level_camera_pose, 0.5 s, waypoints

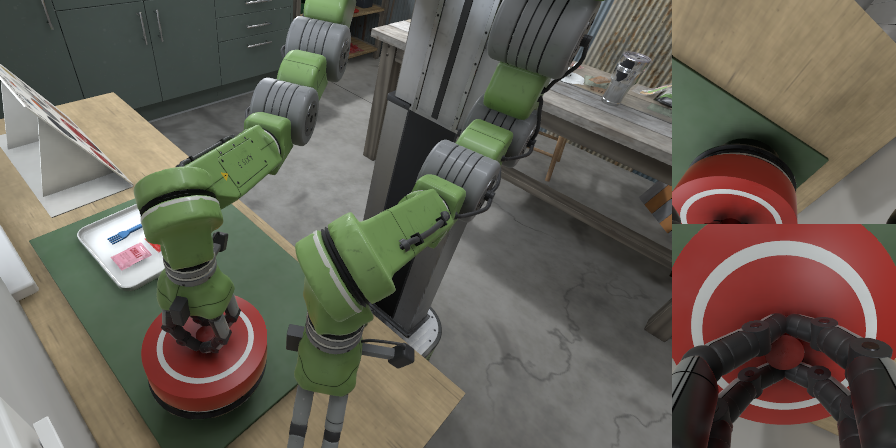R -137 552 334, 0 100 0, 98 0 -18, 0, tips 19 -4 147, 18 8 147, -18 6 145, -18 -6 145. L 37 520 239, 0 100 0, -15 0 -99, 126, tips 18 101 127, 18 -102 129, -18 -103 129, -18 102 129. Base. Camera 691, 7 68 73, 99 -11 0
R466638333500600500598500482000t500500500i500500500m500500500r500500500 L509630310500600500485500401126t500500500i500500500m500500500r500500500 B500500500

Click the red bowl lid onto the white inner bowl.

R466643333500600500598500482000t499509496i500486494m500490495r500509496
